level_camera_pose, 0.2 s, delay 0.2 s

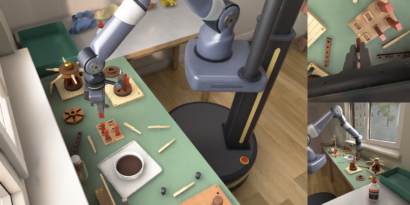R -192 744 691, 0 100 1, 12 1 -99, 8. Base. Camera 833, 0 72 70, 100 -1 0
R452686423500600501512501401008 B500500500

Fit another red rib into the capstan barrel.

R453684428501600503482503402000
